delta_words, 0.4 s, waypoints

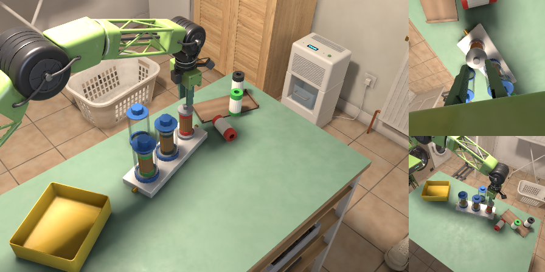R -36 873 1067, 0 100 0, 57 0 -82, 34. Base. Camera 1054, 2 69 72, 100 -3 0

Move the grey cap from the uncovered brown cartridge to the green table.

R left 1 down 31 away 1 cw 1 close 33
